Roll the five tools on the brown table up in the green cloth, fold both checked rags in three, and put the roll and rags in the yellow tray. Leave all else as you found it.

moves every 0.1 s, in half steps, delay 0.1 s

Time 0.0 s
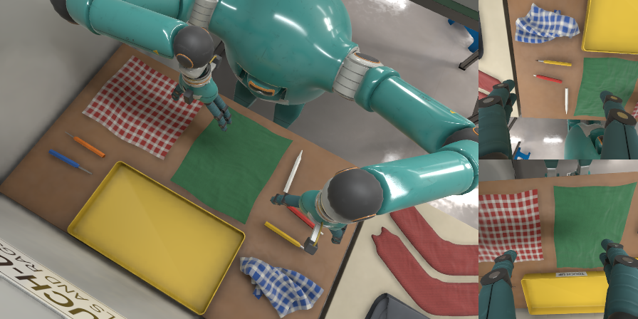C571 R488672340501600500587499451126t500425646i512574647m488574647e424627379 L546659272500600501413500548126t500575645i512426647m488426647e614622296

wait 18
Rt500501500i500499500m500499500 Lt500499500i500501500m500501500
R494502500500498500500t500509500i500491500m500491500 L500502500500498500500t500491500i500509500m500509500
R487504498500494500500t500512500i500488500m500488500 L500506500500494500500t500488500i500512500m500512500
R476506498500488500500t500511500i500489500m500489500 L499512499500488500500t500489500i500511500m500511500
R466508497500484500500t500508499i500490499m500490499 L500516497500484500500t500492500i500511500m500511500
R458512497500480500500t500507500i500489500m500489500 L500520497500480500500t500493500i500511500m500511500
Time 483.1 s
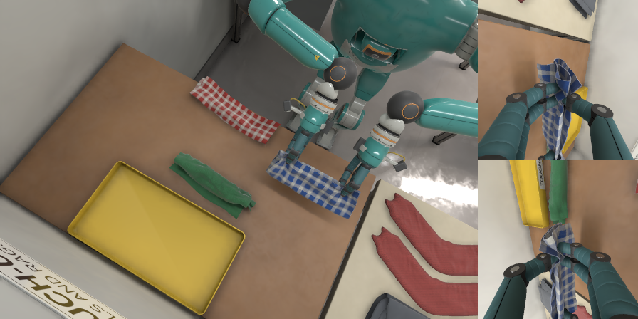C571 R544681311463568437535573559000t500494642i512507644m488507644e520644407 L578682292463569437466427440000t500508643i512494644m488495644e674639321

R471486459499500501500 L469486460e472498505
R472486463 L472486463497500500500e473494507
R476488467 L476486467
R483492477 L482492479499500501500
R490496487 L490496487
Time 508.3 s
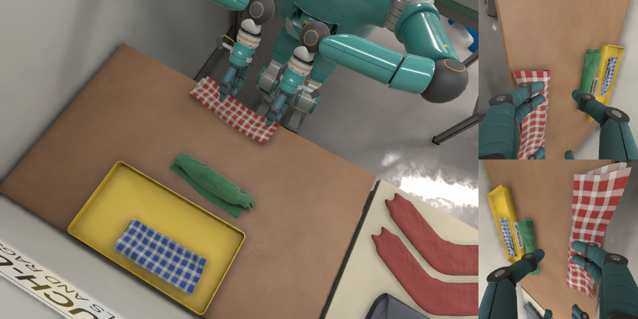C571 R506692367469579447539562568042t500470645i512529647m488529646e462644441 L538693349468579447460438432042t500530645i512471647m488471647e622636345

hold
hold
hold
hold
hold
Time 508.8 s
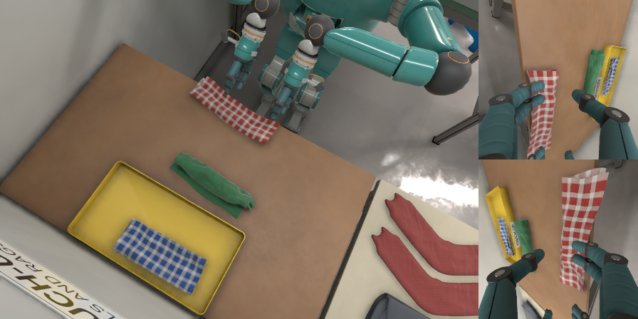C571 R508692371469579447540562568042t500470645i512529647m488529646e465644445 L541694352469579447460439432042t500530645i512471647m488471647e625637349

hold
hold
hold
hold
R499502504 L500504503
R493508510t500504499i500497499m500498500 L497508506
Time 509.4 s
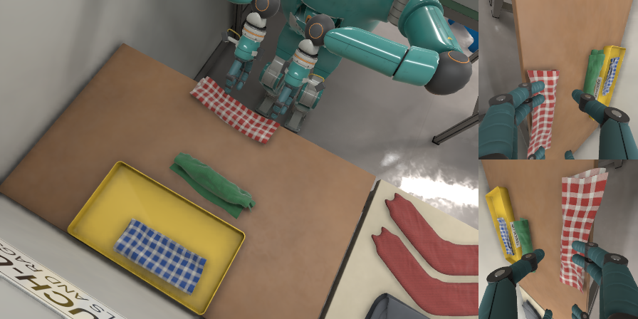C571 R508692371469579447540562568042t500470645i512529647m488529646e465644445 L541693353469579447460438432042t500530645i512471647m488471647e625637349

R487514518t500501500i500499500m500499500 L494518508499500501500
R483520528t500503500i500497500m500498500 L493524513
R478524535t500499501i500501501m500500501 L490532518497500500500
R475528538 L488536520496500501500
R474530539i500501500 L490538518
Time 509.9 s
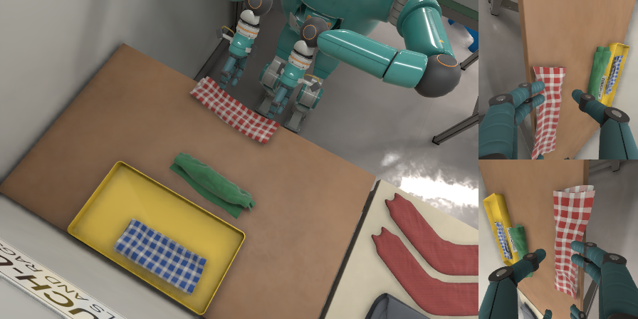C571 R504697378469579447540562568039t500472646i512527647m488528647e462646451 L539700356468578446461437433042t500530645i512471647m488471647e621639349

R477532536 L490538515499500501500
R481538527 L491540511
R486544517 L494540506e482518501
R490544510 L497538503
R494542506 L496532501
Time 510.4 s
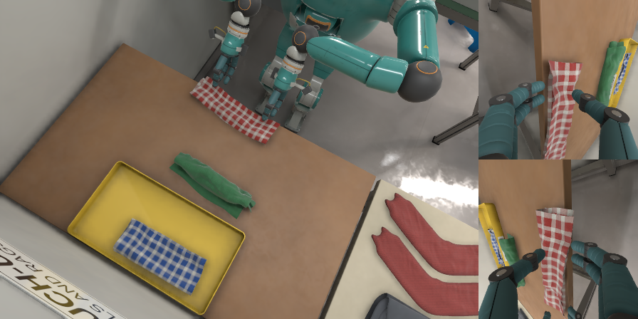C571 R498707385469579447539562568040t500471646i512528647m488528647e457651461 L537710359468577445461436434042t500530645i512471647m488471647e615645349

R497530503 L496524501
R499518501 L499514501
R499508501
hold
R500500500 L500500500
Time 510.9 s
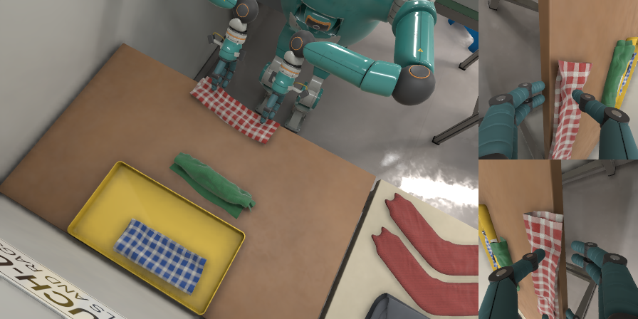C571 R498713386469579447539562568040t500471646i512528647m488528647e457654461 L536714359467577445461436434042t500530645i512471647m488471647e613648349

hold
Rt500501499i500499500m500499499
R499504499 L500504500
R497508497497502500500 L499508499
R497512497t500504499i500497499m500497499 L499510499499500499500
R499512496t500502500i500498500m500498500 L499510499
R499510496t500505499i500496499m500496499 L499508499
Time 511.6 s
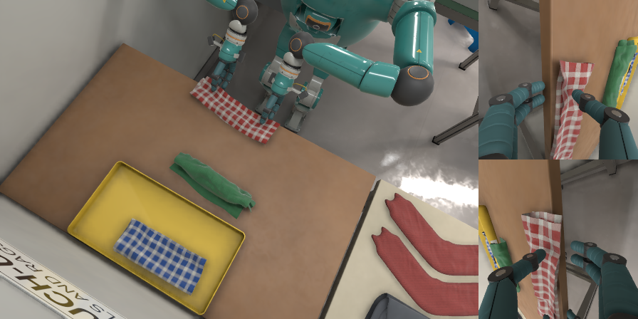C571 R497715385469578446540562567037t500473645i512527646m488527646e457656461 L536716359468577445461436434042t500530645i512471647m488471647e612649349

R497508497499500501500t500501501i500498501m500498501 L499508499
R497506497t500503500i500497500m500498500 L500508500
R499504499499500501500t500510497i500492498m500492498 L500506500
R499502496t500501500i500499500m500499500 L500506500
R499500496t500506499i500495499m500495499 L500506500
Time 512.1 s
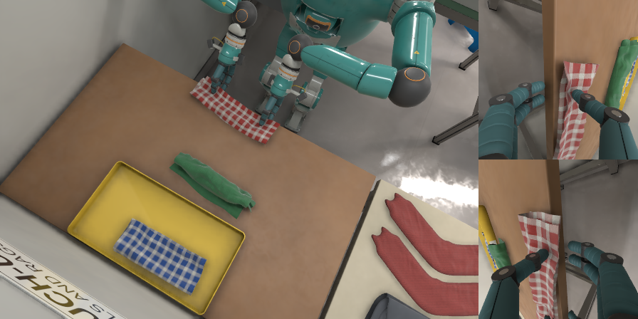C571 R497717384468577446540563567027t500478644i512522646m488522646e457657460 L536718359468577444461436434042t500530645i512471647m488471647e612651348

R499500496499500501500t500499502i500500501m500500501 L500506500
R499500496t500501501i500497501m500498501 L500504500
Rt500501500i500499500
Rt500511496i500491497m500491498
Rt500501500i500499500m500499500
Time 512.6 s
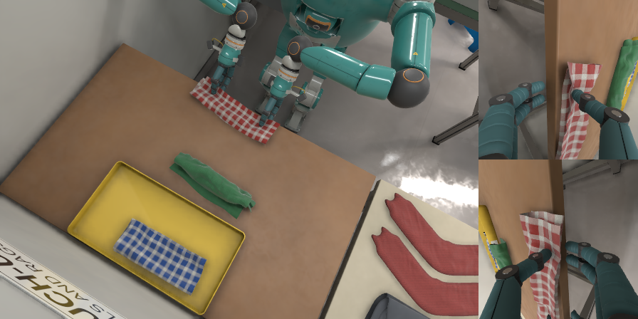C571 R496717383467577445539564566020t500481645i512518646m488519646e457657460 L536719359468577444461436434042t500530645i512471647m488471647e612652348

Rt500507498i500493499m500494498
Rt500494503i500503502m500503501
Rt500494502i500503501m500502501
Rt500492503
Rt500496502
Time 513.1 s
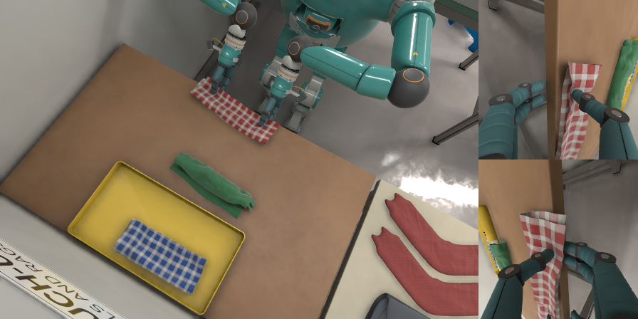C571 R496717383467577445539564566015t500483645i512515646m488516646e457657460 L536719359468577444461436434042t500530645i512471647m488471647e612652348

Rt500500501
R499502501t500502499 L500502500499502501500
Rt500502499 L500504500
R500502500499498499500 L500506500
Rt500501499i500499500m500499500 Lt500498500i500502500m500502500
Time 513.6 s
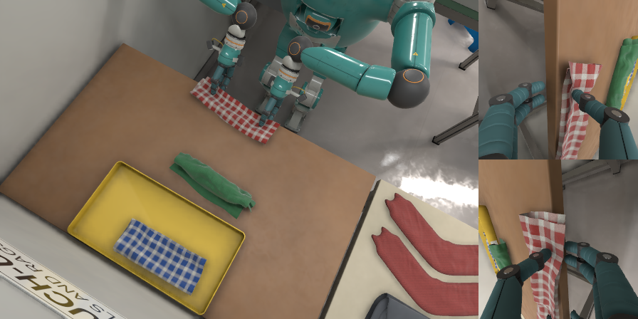C571 R496717384467577445539564566019t500481646i512517646m488517646e457657460 L536719359467576444461435435042t500530645i512471647m488471647e612652348

Rt500501500 Lt500497499i500503499m500503499
R499500501t500502500 L501502501t500499500i500501500m500501500
R500500503t500503499i500499499 L503502503t500497500i500502500m500502500
Rt500501500i500500501 L503500506t500489497i500508498m500508498
R501500501t500504499i500498500m500498500 L501498504t500495500i500505500m500505500
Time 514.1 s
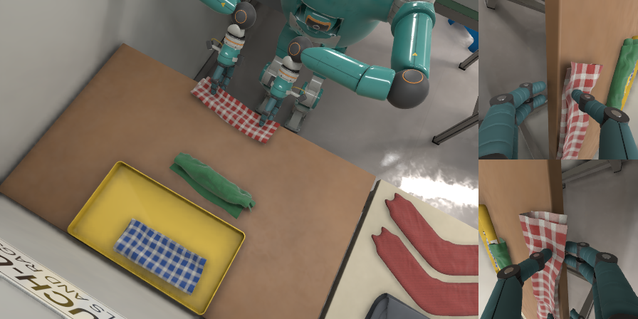C571 R496717384468577444539564566017t500482646i512516646m488516646e456657461 L536720359467576444461435435040t500530645i512473647m488473647e612652348

Rt500500501i500501500m500500501 L501498504t500495500i500504500m500504500
R501500501t500503499i500498499m500499500 L503500503t500501501i500499501m500499501
Rt500509497i500493498m500493498 L503498503t500492498i500505499m500505499
Rt500503500i500497501m500497500 L503498503t500495500i500504500m500504500
R500500500t500507497i500496499m500494498 L501498504
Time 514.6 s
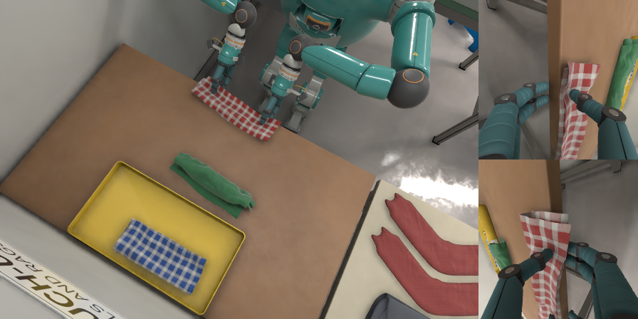C571 R497717384468577444539564566013t500484645i512514646m488514646e456657461 L537719360467576444461435435030t500525645i512478646m488478646e612652348

R500500503t500516493i500490496m500489496 L501498504t500497501i500503501m500503501
Rt500522489i500485493m500484493 L503498503t500495500i500504501m500504501
R501502501 L501498501t500494499i500504500m500504500
R501502501t500515493 L501498501t500494500i500505500m500505500
L501498504t500494500i500504500m500505500
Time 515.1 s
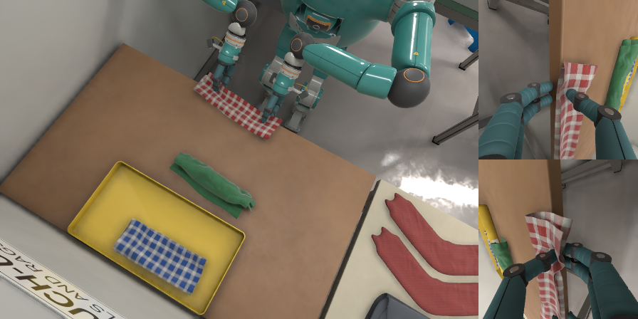C571 R497716385468576444539565566000t500493642i512507643m488507644e456657461 L537718361467576444461435435019t500520646i512484647m488484647e612651348

R500502503t500515492i500490496m500488495 L501498504t500494500i500505500m500505500
Rt500518490i500488494m500485493 L501498504t500493499i500505500m500505500
R500500503i500487494 L503498503t500492499i500506500m500506500
L501500501t500493499i500506500m500506500
R500502500 Lt500498500i500506500m500506500
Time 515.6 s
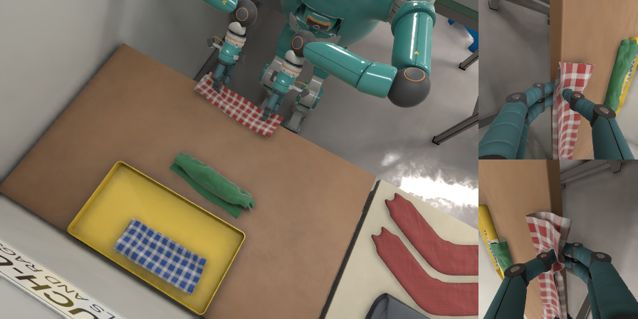C571 R497716385468577444539564566000t500494642i512507644m488507644e456657461 L538717362467576444461435435006t500514646i512491647m488491647e612651348

Rt500518490 L500504500t500499499i500507499m500506499
Li500507499m500506499
Lt500486494i500508496m500508496
Lt500476489i500514492m500513492
Lt500475488m500513492
Ri500486494 Lt500481492i500510495m500510495
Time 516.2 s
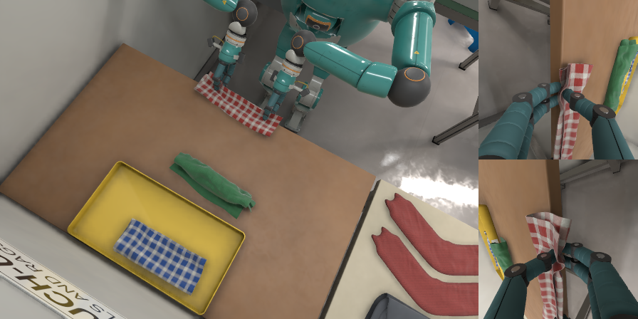C571 R497716385468577444539564566000t500494642i512507644m488507644e456657461 L538717362467576444461435435000t500514646i512497646m488497646e612651349

R499500499 L501504499t500487495i500506497m500507497
Lt500491497i500503498m500504498
Rm500484493 Lt500492498i500502499m500503499
R500502500 Lt500491497i500503498m500504498
Lt500490496i500504498m500505498
Rt500519489 Li500505498m500506497
Ri500486493 Lt500489496i500506498m500507497
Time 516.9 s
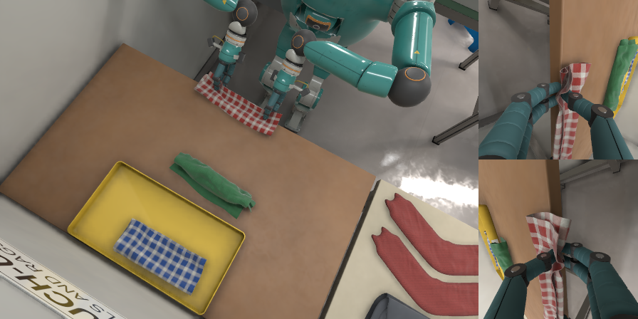C571 R497716385468577444539564566000t500494643i512507644m488507645e456657461 L538717362467576444461435435000t500512646i512497646m488496646e612651349

Lt500488495i500507497
Lt500487494m500508496
Lt500486494i500508496m500509496
L500502500
R500498500 Lt500485493i500509495m500510495
L500500500t500484493
R500498500 Lt500483492i500510495m500511495
Lt500483492i500511495
R500498500 L501500499t500482491m500512494
R500498500 L500498500t500481491i500512494m500513494
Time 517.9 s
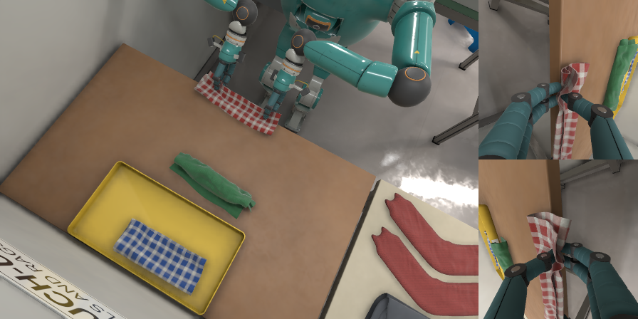C571 R497716385468577444539564566000t500494643i512507644m488506645e456657461 L538716362467576444461435435000t500511646i512497646m488496646e612650349

R500498500 L500498500i500513493m500513493
R500498500 Lt500480490m500514493
R500498500 L500498500t500479489i500514493
Li500515493m500515493
Lt500478488i500515492m500515492
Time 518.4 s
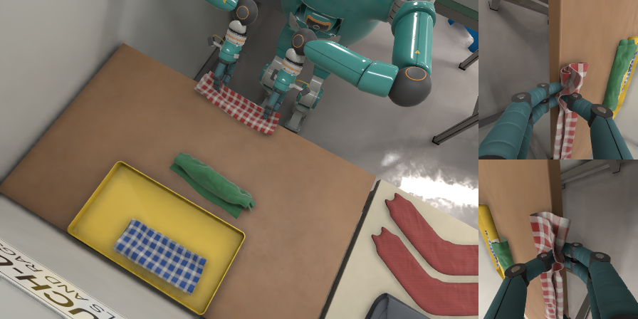C571 R497715385468577444539564566000t500494643i512507644m488506645e456656461 L538716363467576444461435435000t500511645i512497646m488497646e612650349

Lt500477488i500516492m500516492
Lt500477487i500516491m500516491
Lt500476487i500517491m500517491
Lt500476486
R500498500 L501498499t500475485i500518490m500518490
R500494500499502501500 L501494499
R500484497 L499484499
R499472493500500503500 L497472494500498503500
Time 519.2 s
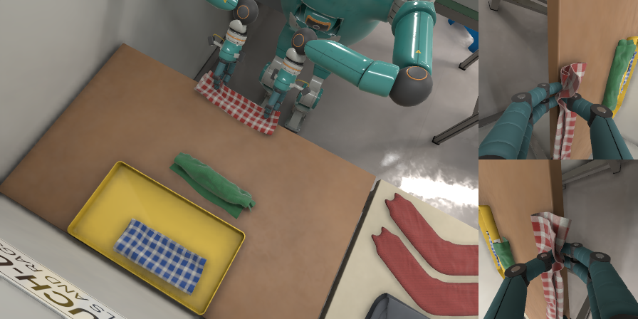C571 R497714385467576444539565565000t500494643i512507644m488506645e456656461 L538715362467576444461435435000t500510645i512497646m488497646e612650349

R496462490499500504500 L494462489
R496458482497500503500 L495458480497498503500
R495456474496500501500 L493456473494500503500
R493456467494500503500 L495456469494500503500e518474502
R492456466494500503500 L495454466494500503500e520470503
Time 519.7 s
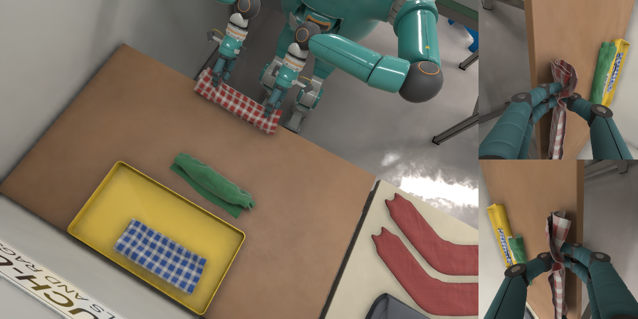C571 R496703380466574442538567564000t500494643i512507644m488506645e457652460 L536704357466574442463433436000t500510645i512497646m488497646e615645349

R492456466496500504500 L493456467494500503500
R492456466496500504500 L493458467494500503500
R492462466494500503500 L493460465
R489464463494500503500 L491462462497500503500
R486468460494500503500 L486468460496500504500
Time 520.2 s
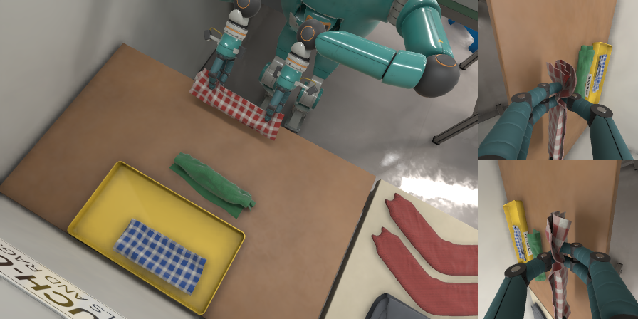C571 R494692371463570439535571560000t500494643i512507644m488506645e459648457 L535693348464571439465429439000t500510645i512497646m488497646e620639349

R484474457 L484476457494500503500
R481482455496500501500 L481480452494500503500
R479486450496500501500e509494480 L479484450e501496501
R479488450497500503500 L481486452497500503500
R478486452496500504500 L481486452496500501500
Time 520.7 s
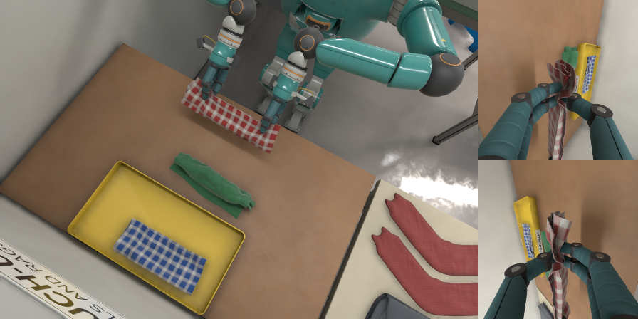C571 R489686358462567436534574558000t500494643i512507644m488506645e461647452 L530687335463568436466426442000t500510645i512497646m488497646e622638349

R478488452 L478488452496500501500
R478488452496500501500 L477486450496500504500
R478486452496500501500 L478486452496500504500
R479486450496500501500 L478486452
R479486450494500503500 L478486452496500501500e489500503
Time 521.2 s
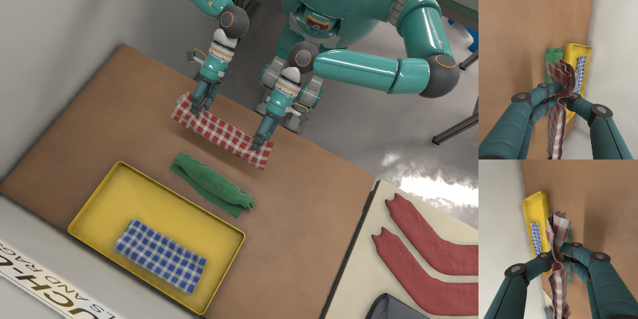C571 R483682345461565435533576556000t500494643i512507644m488506645e464648446 L524683322461564434468424444000t500510645i512497646m488497646e621640349

R479488453 L479488450e489500503
R481490457497500503500 L481488457497500503500e489500503
R485490464 L485490467497500503500
R489494477497500500500 L490492476
R495496486497500500500 L495496486
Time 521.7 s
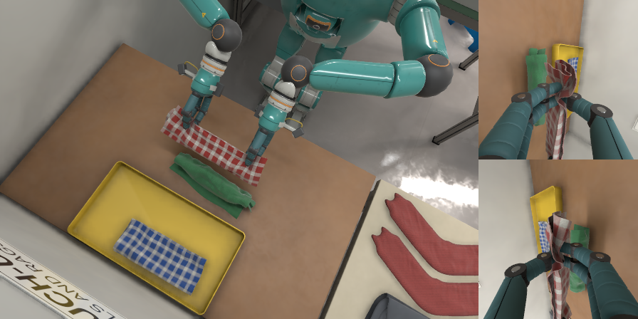C571 R478679333459562433531578554000t500494642i512507644m488506645e467648440 L519680310461562432469422446000t500510645i512497646m488497646e617640350

L497498494499500501500
hold
hold
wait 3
R497500500
hold
